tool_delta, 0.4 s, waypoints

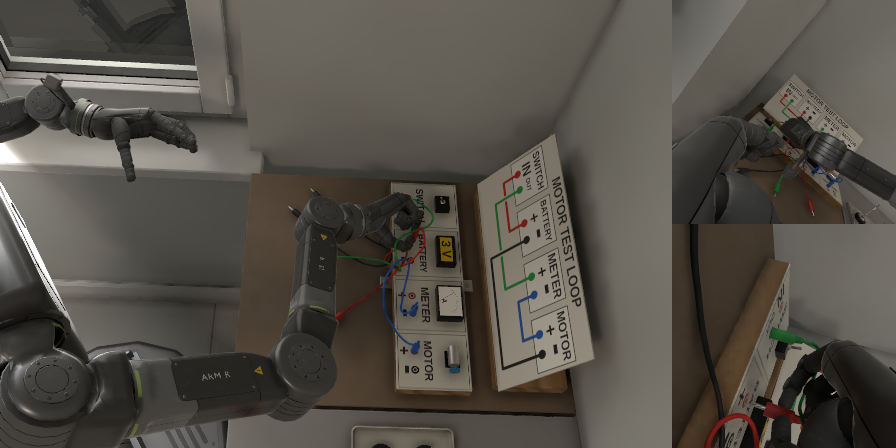R 219 1143 645, 81 50 -30, 36 -2 93, 0, tips 18 35 107, 20 55 109, 6 45 62, -10 43 56, -22 42 50. L -241 1013 712, 59 15 -79, -80 6 -59, 96, tips 15 12 123, 21 -106 124, 4 -106 125, -13 -107 122, -28 -104 102. Base. Camera 1202, 5 86 50, 100 -6 0

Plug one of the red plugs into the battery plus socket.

R503501504500500500499t501509495i501491494m500499501r500500500l501500500 L501501500499499500500 B500500500
